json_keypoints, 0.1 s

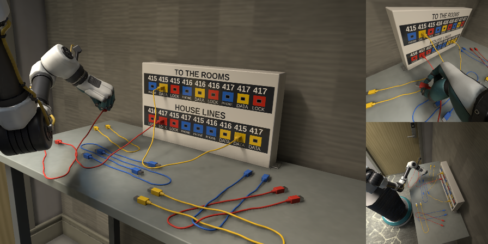R 488 -399 994, 50 -11 -86, -27 -96 -4, 2, tips 16 34 124, 16 58 125, 6 44 64, -10 41 57, -22 41 51. Base. Camera -547 -392 1219, 93 -26 -26, -26 -97 3
{"arm": {"points": [427.7, -385.5, 1097.0, 490.7, -387.8, 994.3, 484.6, -409.4, 993.5], "thumb": [15.7, 33.5, 123.9], "index": [16.0, 57.8, 124.9], "middle": [6.4, 44.1, 63.7], "ring": [-9.8, 40.8, 57.1], "little": [-21.6, 41.0, 51.4]}, "base": [0.0, 0.0, 0.000]}

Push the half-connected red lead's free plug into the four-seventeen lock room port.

{"arm": {"points": [392.6, -417.0, 1125.7, 451.9, -423.3, 1021.1, 445.8, -442.4, 1020.7], "thumb": [17.4, 52.3, 117.0], "index": [18.9, 39.9, 118.1], "middle": [6.3, 45.0, 62.8], "ring": [-9.8, 41.7, 56.0], "little": [-20.9, 40.6, 51.5]}, "base": [0.0, -0.1, 0.000]}
